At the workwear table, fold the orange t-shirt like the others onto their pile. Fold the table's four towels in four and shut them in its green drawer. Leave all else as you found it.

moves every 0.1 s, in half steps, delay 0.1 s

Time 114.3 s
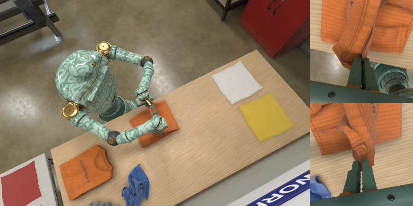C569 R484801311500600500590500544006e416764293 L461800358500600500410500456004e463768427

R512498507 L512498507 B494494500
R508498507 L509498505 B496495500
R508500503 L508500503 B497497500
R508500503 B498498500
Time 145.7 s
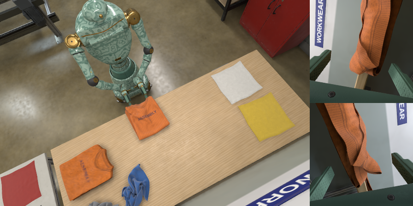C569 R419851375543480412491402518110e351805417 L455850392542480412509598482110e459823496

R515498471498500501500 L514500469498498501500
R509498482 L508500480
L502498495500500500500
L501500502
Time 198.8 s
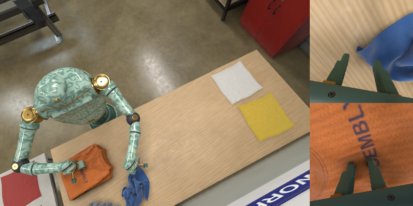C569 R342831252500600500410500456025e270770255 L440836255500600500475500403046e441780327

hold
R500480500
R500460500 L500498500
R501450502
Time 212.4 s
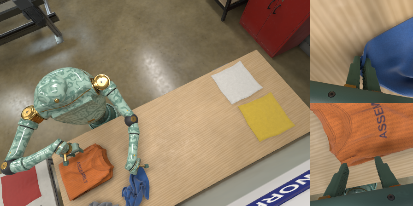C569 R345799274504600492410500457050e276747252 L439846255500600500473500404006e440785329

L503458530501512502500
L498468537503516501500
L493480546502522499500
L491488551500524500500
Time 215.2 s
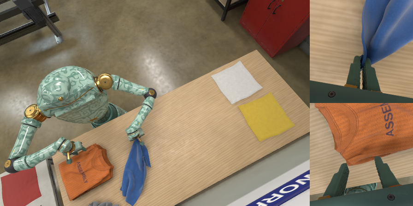C569 R352799279504600492410500457050e283747256 L444832306500600500410500457006e471783373

B497533500
B497538500
B497542500
B496546500
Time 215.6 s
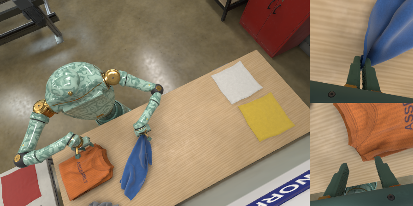C569 R366799287504600492410500457050e297747264 L458832315500600500410500457006e485783382

B496550500
B496552500
B496554500
B495556501
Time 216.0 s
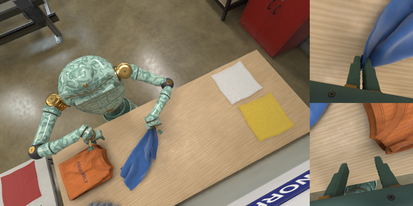C569 R385799298504600492410500457050e316747276 L477832326500600500410500457006e504783393

B495558500
B495559500
B495559500
B496558500
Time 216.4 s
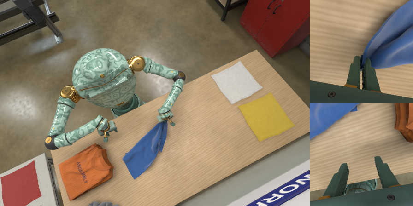C569 R407799312504600492410500457050e338747289 L499832339500600500410500457006e526783406

B496558500
B495556500
B495555500
B496553500
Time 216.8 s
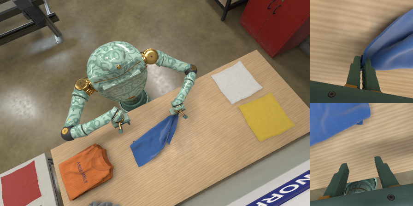C569 R429799324504600492410500457050e359747302 L520832352500600500410500457006e548783419

B496549500
B496546500
B497542500
B497538500
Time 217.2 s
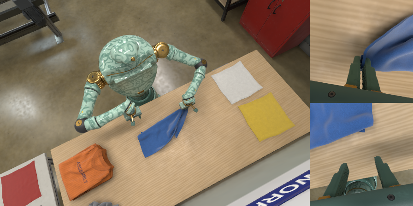C569 R446799335504600492410500457050e377747312 L538832362500600500410500457006e565783429

B497534500
B498529500
B498524500
B498518500
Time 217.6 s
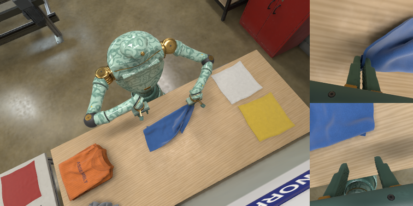C569 R457799341504600492410500457050e388747319 L549832369500600500410500457006e576783436

B499513500
B500508500
hold
hold
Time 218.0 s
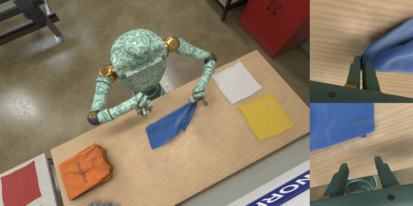C569 R461799343504600492410500457050e391747320 L553832371500600500410500457006e580783438

hold
hold
hold
R524508490497492499500
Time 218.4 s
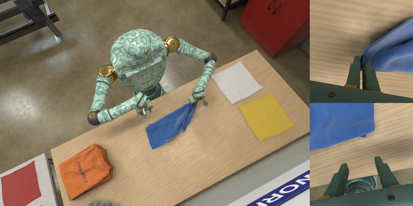C569 R461799343504600492410500457050e391747320 L552832371500600500410500457006e579783438

R550518480496484497497
R562524477496480497500
R562522477496480495500
R560520478493480495500
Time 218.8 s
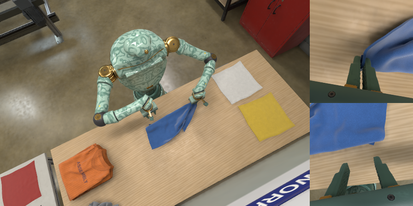C569 R473804338506599491416500445047e400753320 L552832371500600500410500457006e579783438

R560522478493482495497
R562522477496482495500
R562522477496480495500e544540508
R561522475494480496500e542542509
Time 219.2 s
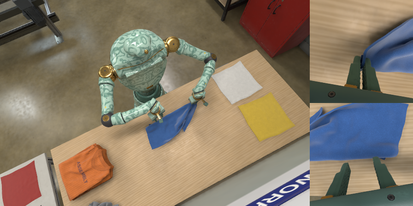C569 R486809333511599489425501434044e410760321 L552832371500600500410500457006e579783438

R561522475493480495496
R562520477495480494500
R560522478496480495500
R558526481496482495500
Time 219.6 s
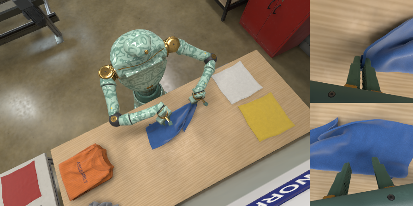C569 R499814328515598488436500423040e420767323 L552832371500600500410500457006e580784438

R557532484495482494500
R555534485495482494500
R555534485495480494497
R557532484497480493497
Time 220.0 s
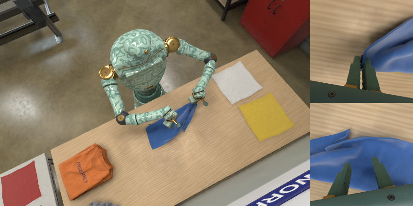C569 R511821324520597488447500415037e428773328 L552832371500600500410500457006e580784438

R557532486497482493500
R556532486495482494500
R555534485495482494500
R555534485497482493500
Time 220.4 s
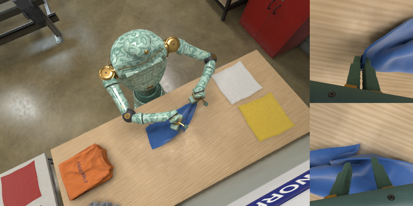C569 R524829321525596489459500409037e437778334 L552832371500600500410500457006e580784438

R551534486497482495500
R533546491496488497500
R512556497
R500538500
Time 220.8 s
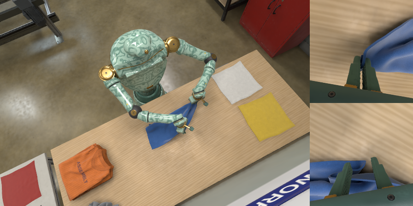C569 R531839319528595490467500406037e445781340 L552832371500600500410500457006e580784438

R498514501
R500500500499500498500
hold
hold
R498508501
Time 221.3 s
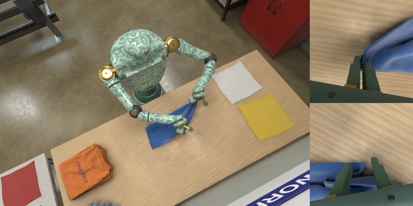C569 R531840319529595490467500406037e444782340 L552832371500600500410500457006e579784438

R496516502
R497518504
R499518503
R499522503
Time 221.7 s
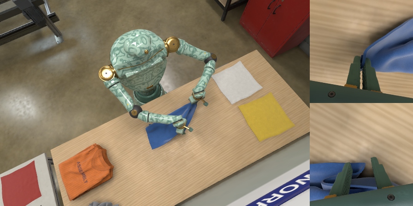C569 R531844319529595490467500406037e444784341 L552832371500600500410500457006e579784438

R498522501
R498514501
hold
hold
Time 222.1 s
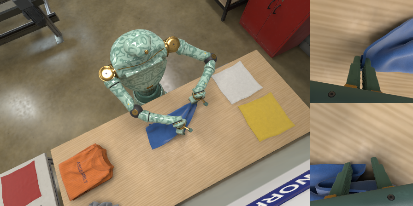C569 R530848319529595490467500406037e445785342 L552832371500600500410500457006e579784438

hold
R500500500
R500502500
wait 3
R500502500
hold
hold
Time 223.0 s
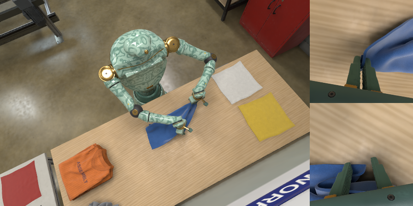C569 R531848319529595490467500406037e445785342 L552832371500600500410500457006e579784438

R500502500500500500494
hold
hold
R498500501500500500495
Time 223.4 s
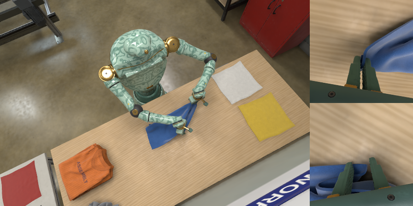C569 R531848320529595490467500406031e445785342 L552832371500600500410500457006e579784438

hold
hold
hold
R499502498498500501493
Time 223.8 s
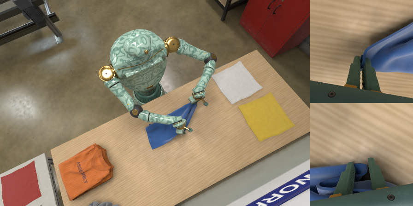C569 R531848320529595490467501406026e445785342 L552832371500600500410500457006e579784438

hold
hold
R499500498500500500495
hold
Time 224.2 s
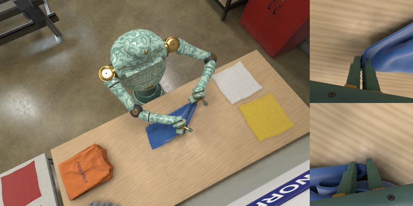C569 R531848320529595490467500405014e445785342 L552832371500600500410500457006e579784438

hold
R498500501498500501495
hold
hold
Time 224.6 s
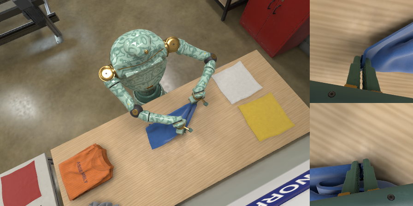C569 R530848320529595490467500406009e445785342 L552832371500600500410500457006e579784438

hold
R500500500500500500497
hold
R499500498500500500505
hold
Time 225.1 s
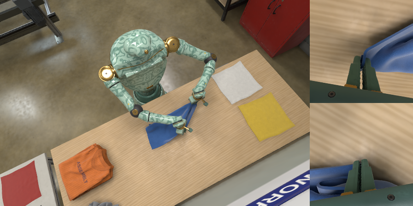C569 R531848320529595490467500405003e445785342 L552832371500600500410500457006e579784438

R500500500499500498495
hold
hold
hold
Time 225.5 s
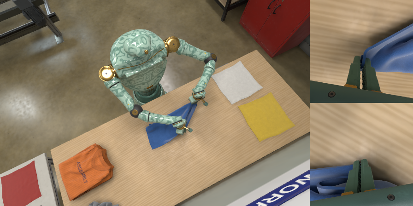C569 R531848319530595490467500405002e445785342 L552832371500600500410500457006e579784438

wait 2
R496476500500488504500 L498486501500510500500
R494452501501474506500 L496474500500520500500
R491440500501468506500 L495468498500522500500
R491440500501470506500 L495468498500522500500
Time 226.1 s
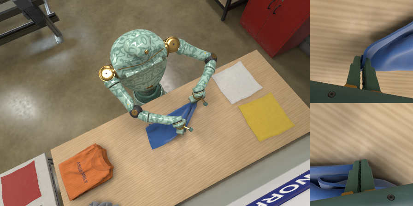C569 R530842319528596494479500402002e444782340 L552828371500600500406500465006e580782437

R492438502501468506500 L495468498500524500500
R492442502501468506500 L495470498500524500500
R487450502498466505500 L495474498496526497500
R485460505496464502500 L496476500494528496500
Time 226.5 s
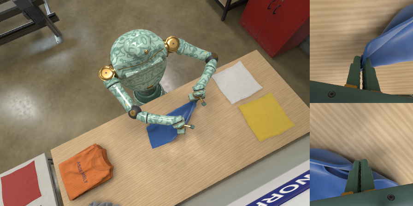C569 R528829319525597500502499400002e444776337 L551822370500600499402500482006e581779435

R483464506496464500500 L495476503492530497500
R482468504496464500500 L494476501492530497500
R482468504495464498500 L494478501491530495500
R480466505495464498500 L496476500491530495500
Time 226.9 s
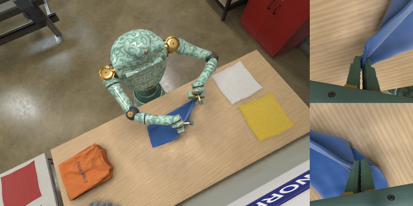C569 R524822320525597503529496404002e439775334 L550817370502600493400502505006e581778437

R479466503496464500500 L495476503491530495500e500504509
R481466502496464500500 L495476503492528497490e500506509
R482468504494464501500 L495478503492528497500
R479468503493464499500 L494478501491530495500
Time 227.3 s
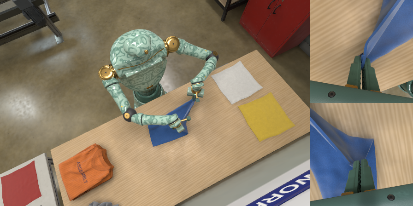C569 R520815321525597506554492416002e436773331 L548812370502599485404506526005e582779439

R479466501493464499500 L494476501493532495500
R479466501494464501500 L495476503493530495500
R480466501494464501500 L495476503492530497500
R479468501496468500500 L493476503492530497500
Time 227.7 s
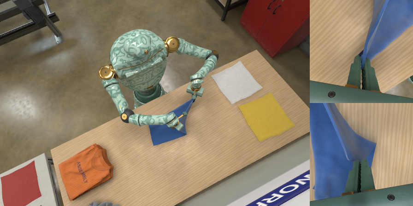C569 R516807322524597509574487434002e433770329 L547807370501598478412511547005e582778440

R465472506499486498500 L487476502493524499500
R452476510501504497500 L481478498496520502500
R445476511503514496500 L476476496497518504500
R445478511505516497500 L476476496495518504500
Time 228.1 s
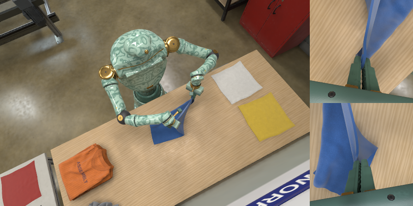C569 R508801324526596510578485439002e423769325 L544802369496596473422513561005e582778439

R446478513505516497500 L476476496495518504500e497506488
R446476513505516497500 L477476498495518504500
R443476512505516497500 L477478498495518504500
R443478512507516497500 L478478495495518504500
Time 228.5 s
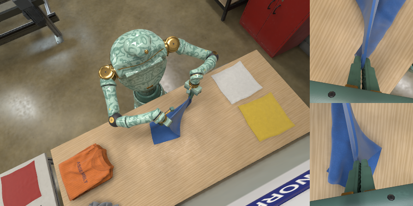C569 R497796327531594511570485430002e410768322 L538797368488595470430514570005e581779437

R445478511505518496500 L478476495497518504500
R443476512505518497500 L477476498497518504500
R442478517504518500500 L472478498500518504500
R437482522505520502500 L470482497502518504500
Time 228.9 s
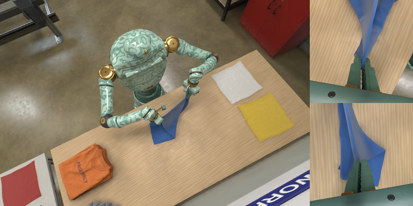C569 R486792331536593511561486422002e397766321 L532792367480593469440513579005e580778433

R435486522505520502500 L470484497504518503500
R435486522505520502500 L468484498504520503500
R435484522506520504500 L468482498504520503500
R439484521506518504500 L470484499504516503500
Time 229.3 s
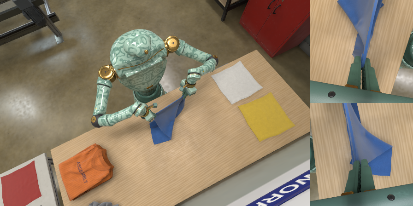C569 R473788337538592510549489414002e384763322 L525789366473592473451510587005e579777426

R460490513504512503500 L483490502504510503500
R481498502
hold
hold
